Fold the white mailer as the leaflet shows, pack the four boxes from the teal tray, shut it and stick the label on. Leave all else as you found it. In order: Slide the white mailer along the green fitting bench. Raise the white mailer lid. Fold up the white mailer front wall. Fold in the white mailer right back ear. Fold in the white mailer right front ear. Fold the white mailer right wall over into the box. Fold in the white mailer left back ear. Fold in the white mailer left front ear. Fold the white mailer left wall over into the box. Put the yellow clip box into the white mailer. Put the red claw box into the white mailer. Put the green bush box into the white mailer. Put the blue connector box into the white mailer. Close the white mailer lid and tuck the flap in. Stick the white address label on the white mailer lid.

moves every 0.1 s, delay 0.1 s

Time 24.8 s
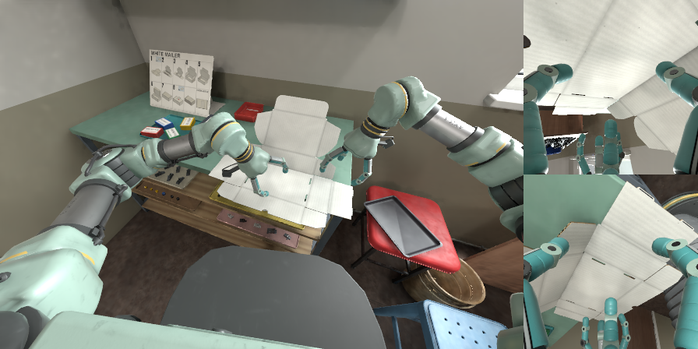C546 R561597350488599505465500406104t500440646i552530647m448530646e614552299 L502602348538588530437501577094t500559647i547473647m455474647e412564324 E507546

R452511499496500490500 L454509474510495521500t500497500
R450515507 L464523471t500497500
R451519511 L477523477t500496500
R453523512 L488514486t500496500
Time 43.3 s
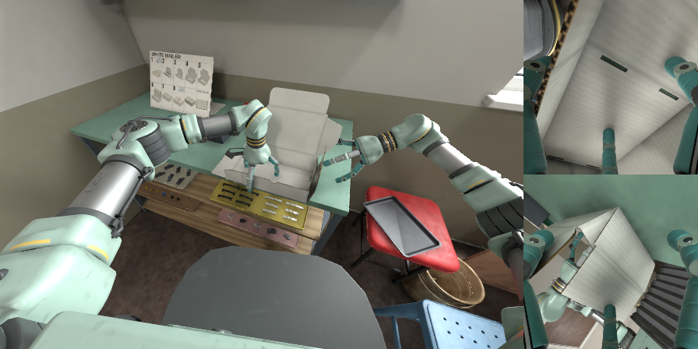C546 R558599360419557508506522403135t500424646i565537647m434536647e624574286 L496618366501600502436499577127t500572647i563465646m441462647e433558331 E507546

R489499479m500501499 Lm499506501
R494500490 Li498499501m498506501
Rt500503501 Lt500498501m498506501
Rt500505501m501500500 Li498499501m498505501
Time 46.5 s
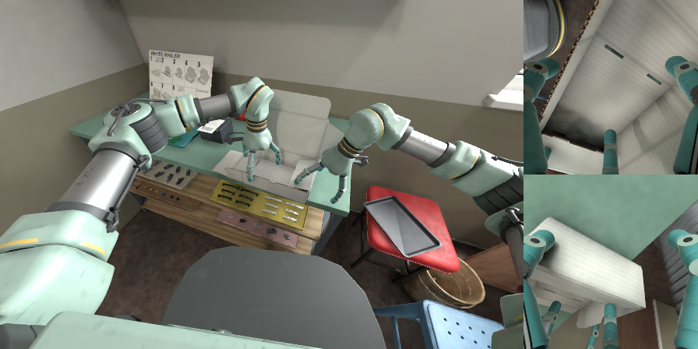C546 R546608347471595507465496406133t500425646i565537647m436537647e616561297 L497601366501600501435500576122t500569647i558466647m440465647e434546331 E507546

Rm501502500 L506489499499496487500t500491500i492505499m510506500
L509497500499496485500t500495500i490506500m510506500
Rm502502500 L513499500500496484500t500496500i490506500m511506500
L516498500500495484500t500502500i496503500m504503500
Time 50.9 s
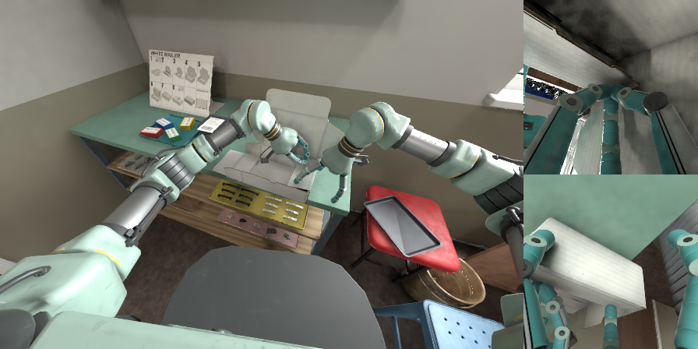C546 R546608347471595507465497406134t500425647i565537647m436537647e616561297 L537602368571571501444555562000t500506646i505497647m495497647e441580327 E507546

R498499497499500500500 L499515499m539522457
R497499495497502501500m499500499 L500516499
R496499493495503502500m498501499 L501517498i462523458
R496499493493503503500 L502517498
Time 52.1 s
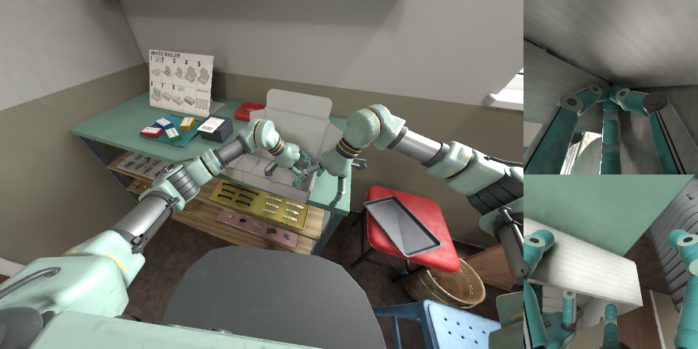C546 R545609344468595497462484409134t500424647i565537647m436537647e614562298 L541615366571571501444555562000t500505645i504497647m495497647e444587324 E507546

R496499500t500501500 L513500492
R495499501 L515500491
Rt500502500 L515500491m539521458
Rt500503501 Li462521459
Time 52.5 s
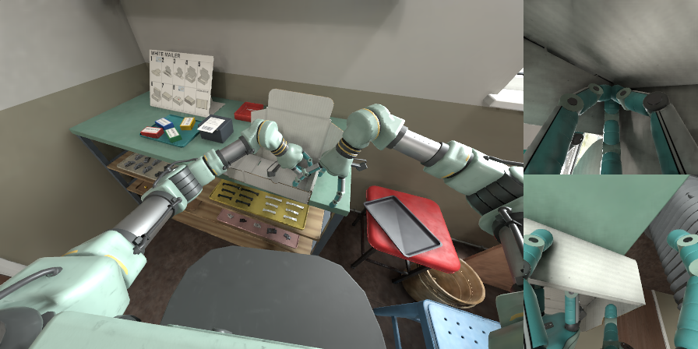C546 R545609345469595497460484410135t500424646i565537647m436537647e614562298 L544614366570571501443555562000t500507646i504499646m495499646e446587325 E507546

hold
hold
hold
R497499500t500503501 L502502497
R499499499 L499503499
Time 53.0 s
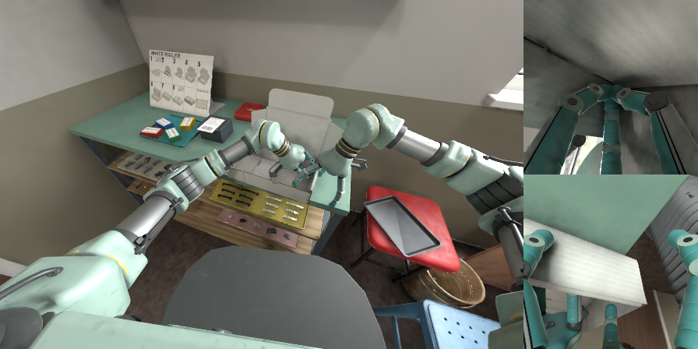C546 R545609345469595498459484410134t500424647i565537647m436537647e614562298 L544614365570571501443555562000t500507646i504498646m495499646e447587325 E507546

R501499498 L496504500
R502499498 L494504501
Rt500503500 L496501501
R499498499 L500498499
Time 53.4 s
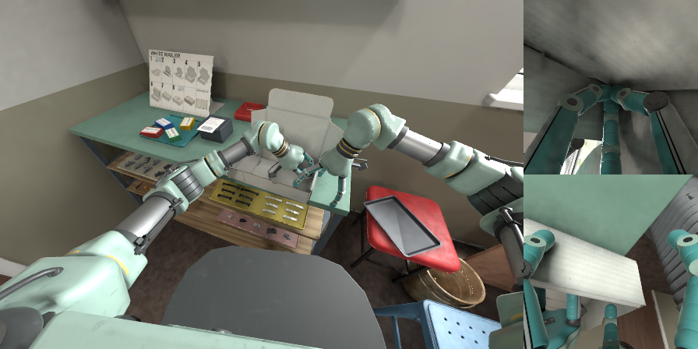C546 R545609344468595497462485409133t500426647i565537647m436537647e615562297 L543616365570571500444555562000t500506645i504498647m495498647e446588324 E507546

Rt500499500 L504496497
R496498500t500498500 L507496495
L508496495
R495499501t500498500 L509496494
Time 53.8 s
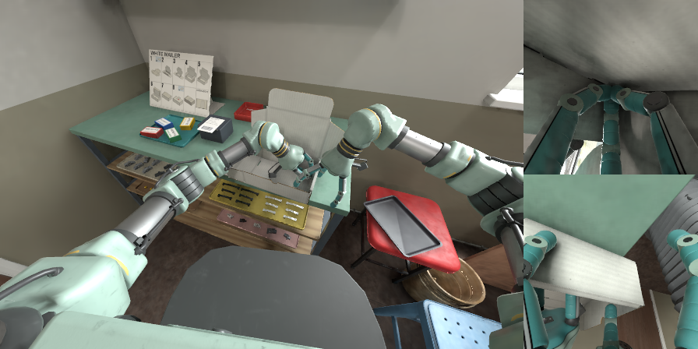C546 R546609344468595497462484409133t500426647i565537647m436537647e615562298 L544616365570571501444555562000t500506646i505498647m495498647e447587324 E507546

Rt500498499 L508496494
hold
R495499500501497501500t500498499
hold
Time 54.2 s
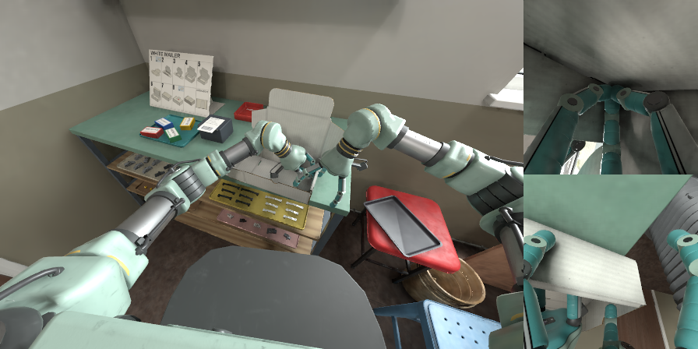C546 R545609344469595497460484410133t500426646i565537647m436537647e614562298 L545616365570571501443555561000t500507646i504498646m495499647e448587324 E507546

hold
Rt500498500
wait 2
R496500501 L503498496
R497502501 L502500497
R497503501 L502502497
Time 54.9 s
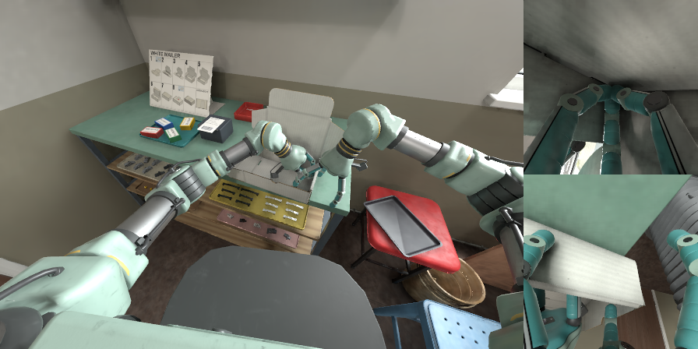C546 R545610345468595497460484409134t500425647i565537647m436537647e614562298 L546616365570571501443555562000t500506646i504498646m495499647e448587324 E507546

R498504500 L501504498
R499504500 L500505498
R500504499 L499507498
L499506498500501500500
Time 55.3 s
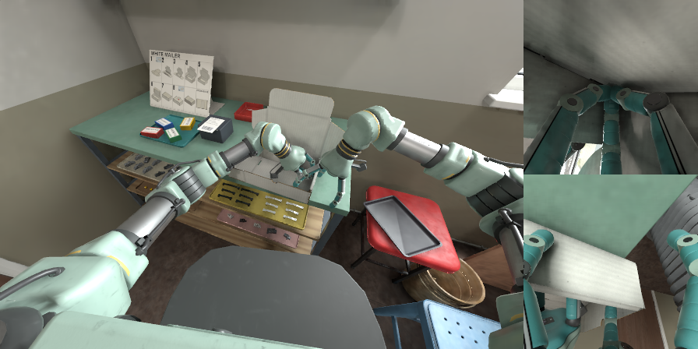C546 R546611345468595498461485409134t500424646i565537647m436537647e615563298 L545616366571571501444555562000t500506645i504497647m495498647e448588324 E507546

hold
hold
Rt500501500
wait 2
R502491498500501499500t500501501
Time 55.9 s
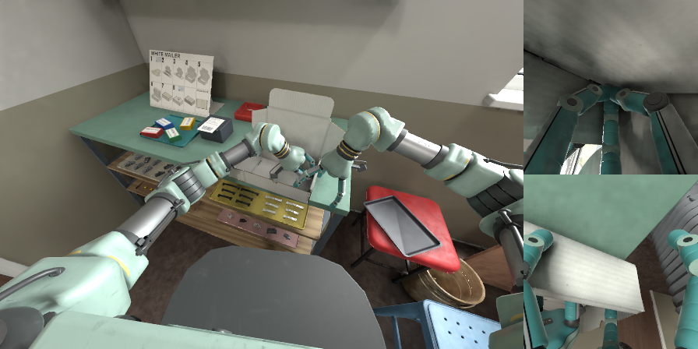C546 R546611345468595498462485409135t500424646i565537647m436537647e615563298 L545616366571570501445555563000t500505645i504497647m495498647e447588324 E507546

R505481497502502498500t500504501i497499500m502499500
R508473497505498496500t500510503i488493503m511493503
R509470497509493493500t500521503i473485503m526485503
R508469497512488490500t500532501i460477499m541476499
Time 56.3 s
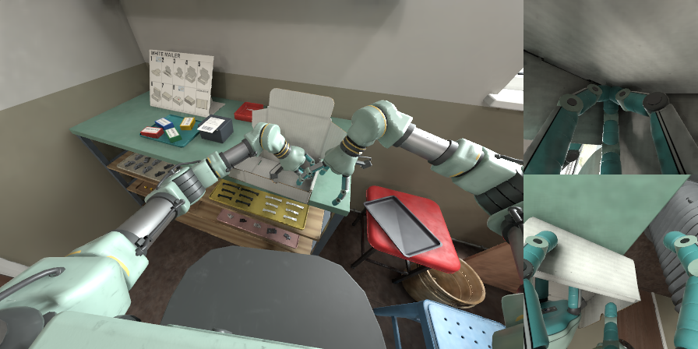C546 R548605344471596501463490407112t500434649i555532649m445532649e617558297 L545616366571570501445555563000t500505645i504497647m495497647e447588324 E507546

R508470498513485489500t500499498i502501498m497502498
R505478501510485491500t500492497i507504497m493504497
R502487504506486494500t500494498
R499494507503487496500t500503499
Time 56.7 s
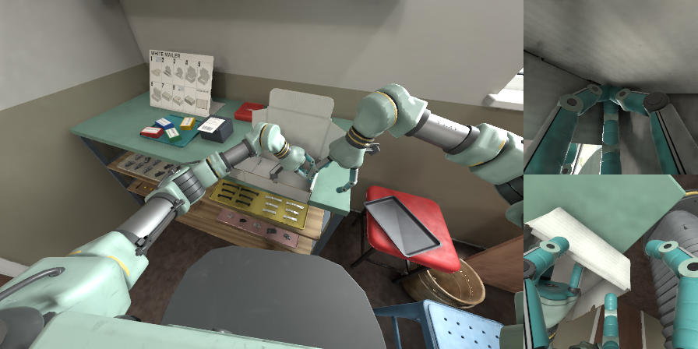C546 R550597345480598509479505402099t500439647i548528647m452528648e617551297 L545616366571570501445555563000t500505645i504497647m495498647e447588324 E507546

R498497508502488497500t500502499i498499499m500500499
R497498508501488497500t500505499i496498499m503498499
R497498508501488497500t500510500i493496500m507496500
R497498508501488498500t500512500i496497500m509494500
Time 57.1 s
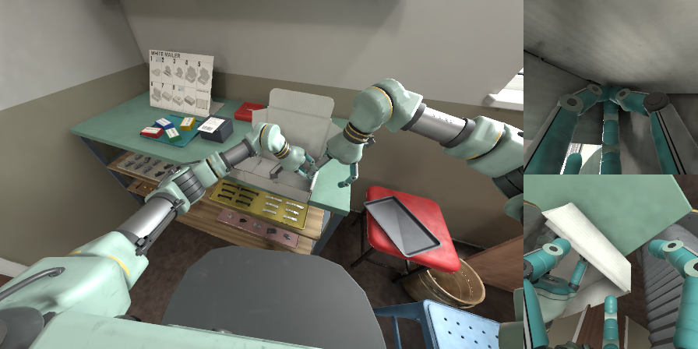C546 R550597347482598508492507401090t500446647i545526646m454527647e615548299 L545616366571570501445555563000t500505645i504497647m495497647e447588324 E507546

R498497508501488498500t500509500i493496500m507496500
R498498508501488498500t500511500i490494500m510494500
R498499507501488498500t500504499i493496499m506497499
R498507505t500516497i479488495m521488495
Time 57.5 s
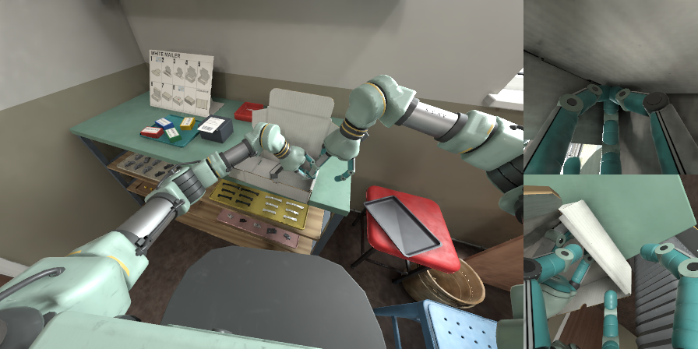C546 R549596350484598507506508401067t500459647i536521646m464521647e612547301 L545616366571570501445555563000t500505645i504497647m495497647e447588324 E507546

R499514502501495499500t500503500i497498500m503498500
R499518500t500514497i485491496m515491496
R500517499t500496501i506504502m493504502
R500514499t500496501
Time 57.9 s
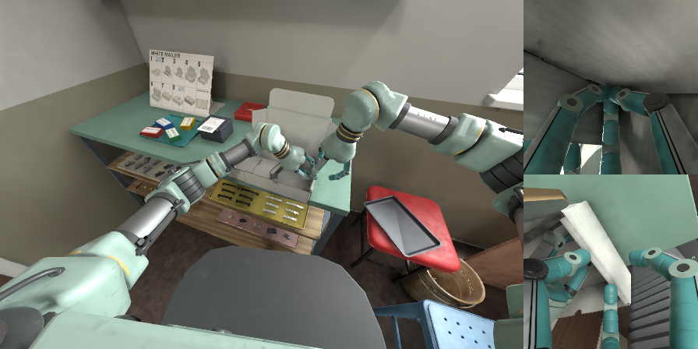C546 R549600351484598508511510401043t500468644i524514644m476514644e612549301 L545617366571570501445555563000t500505645i504497647m495498647e447588324 E507546

R500517498t500492503m489506503
R500517498t500492503m488508503
Rt500491503m486509504
R500517499t500489504m485510505
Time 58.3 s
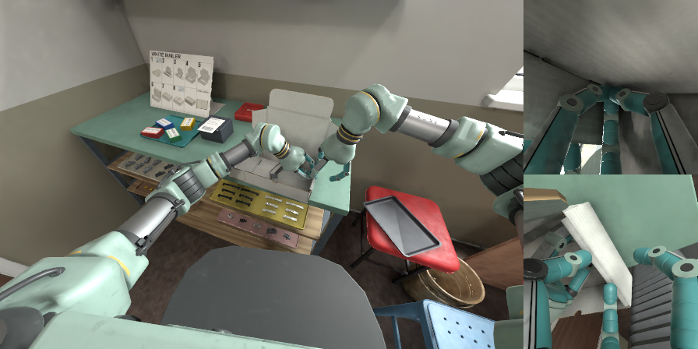C546 R549601352483598510511512401050t500468644i532519646m475514643e613550302 L545617366571570501445555563000t500505645i504497647m495498647e448588325 E507546

Rt500488504m483511505
Rt500487504m481512505
Rt500486504m480513505
Rt500485504m479515505
Rt500484504m478515505
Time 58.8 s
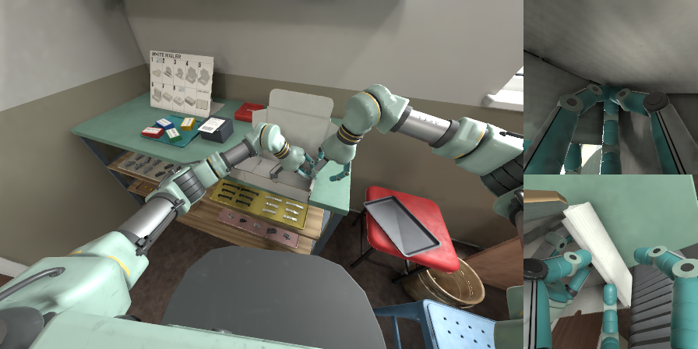C546 R549601353482598510511512401053t500466645i532519646m472515644e613550302 L545617367571570501444555563000t500505645i504497647m495498647e448588325 E507546

Rt500484504m478516505
Rt500483504m478516505
R497512498m478517504
R496502499t500484503m478517504
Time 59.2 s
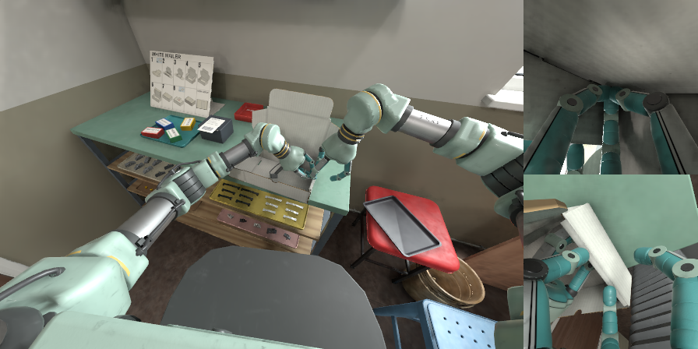C546 R550600353482598510510512401058t500463647i532519646m469516646e613550302 L545617367571570501444555563000t500505645i504497647m495498647e448588325 E507546

R495498499t500485502
Rm480516502
R495503497t500507498m482512501 Li462523458
R498507498t500512498m503497499 Lt500471478
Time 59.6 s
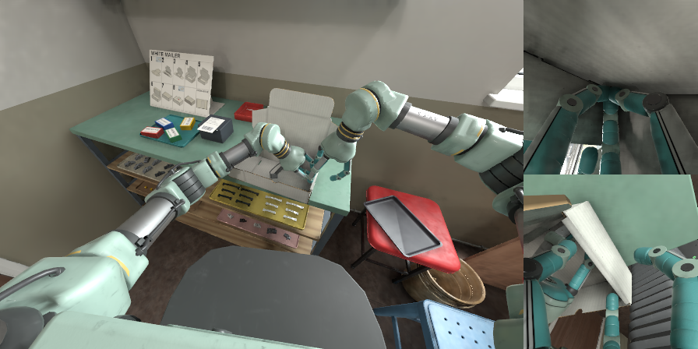C546 R549600351483598507511509401083t500450649i532519646m449532649e612549301 L546617365571570501445555562000t500504644i504496647m495497647e448588324 E507546

R499510498t500512498m515489498
R500514499m517487498
R500514498t500505499
Rt500515496i486492496m510493497
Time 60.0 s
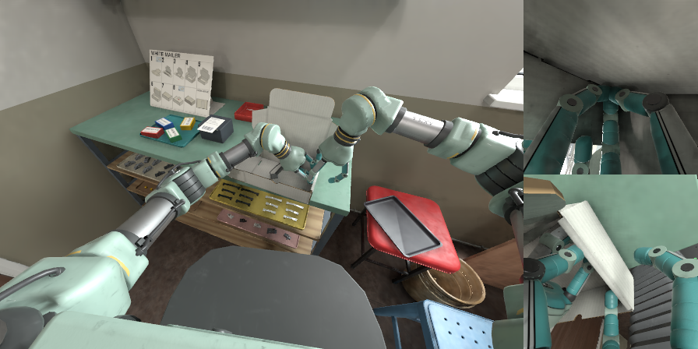C546 R548604351484598507511509401064t500459647i532519646m464521647e612551302 L546617365571570501445555563000t500504644i504496647m495497647e448588324 E507546

R501505499500501500500t500528490i469482486m524486490
Rt500531488i466480482m528484487
Rt500518494i485491493m518490493
Rt500507499i500500503m502500501
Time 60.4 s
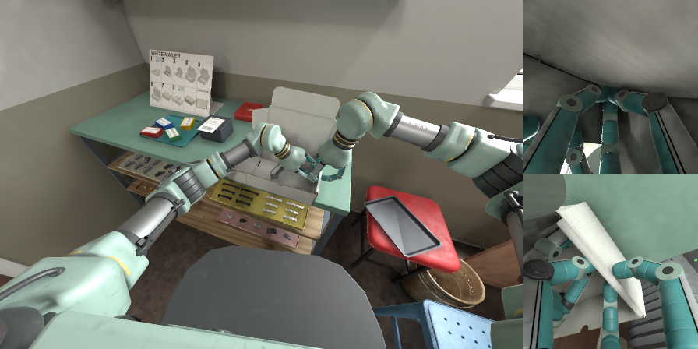C546 R548606352484598508511509401017t500477642i509505637m485507639e611552302 L546616365571570500445555563000t500504644i504496647m495496647e448588324 E507546

Rt500506501i501500505m494506505
Rt500503501i504502505m491507505
Rt500504501i502501504
Rt500502500i505503503m493504502
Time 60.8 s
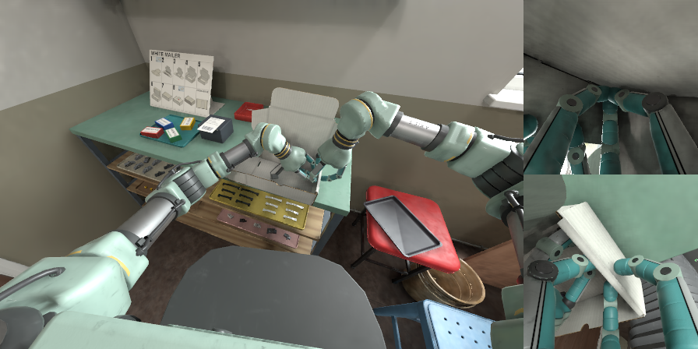C546 R548605352484598508511510401026t500476645i512507642m477513644e611551302 L546617365571570501445555563000t500504644i504496647m495496647e448588324 E507546

Rt500493501i514508504m497502502
Rt500483501i520512503m491505502
Rt500481501
Rt500484500i511506501m494504501
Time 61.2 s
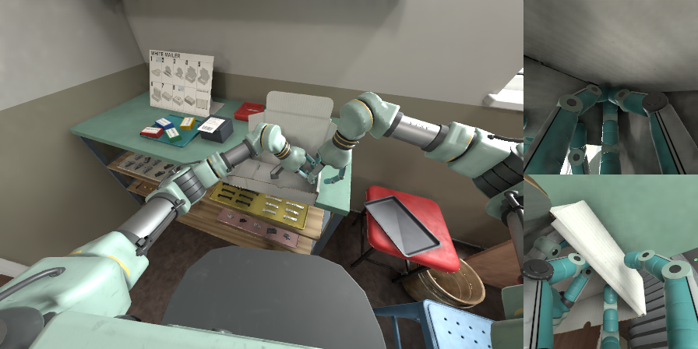C546 R548606351484598507510509401054t500463647i528517646m470517646e611552302 L546617365571570500445555563000t500504644i504496647m495496647e448588324 E507546

Rt500493500
Rt500502500 L496502500
R497498499t500506500 L486494501
R495498499 L474483503
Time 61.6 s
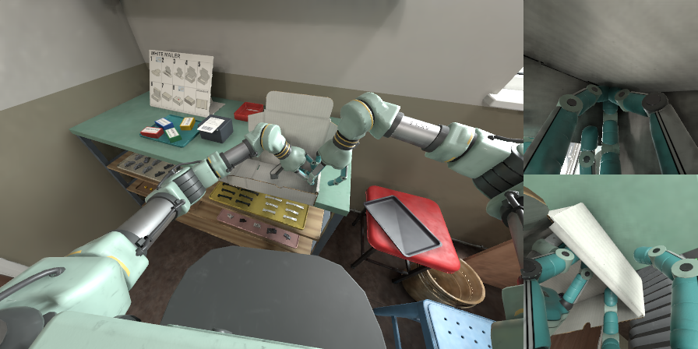C546 R548606351484598507510509401062t500459647i533519647m467519647e611552301 L545617365571571500445555563000t500504645i504496647m495497647e447588324 E507546

R493498499 L465471502500501502500
R491497499 L464461499502503504500t500471477
R492486497500501500500 L466459494504507511500
R494473495500503500500 L470459491506512518500
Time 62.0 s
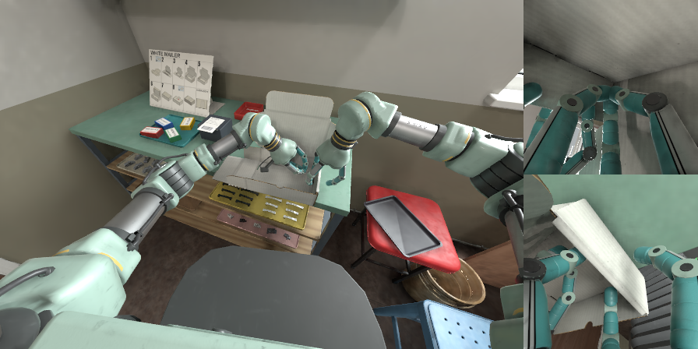C546 R546605351484598507510509401060t500461646i533519647m467519647e610551302 L534607365567574500444551565000t500505645i504497647m495497647e438581326 E507546

R497463493499506500500 L473460489507516523500
R499460492498509500500 L474462489507519525500
R500469494498508501500 L466472494510523522500t500477483i469519469m532518469
L458483501512527517500t500491494i485509488m516509488
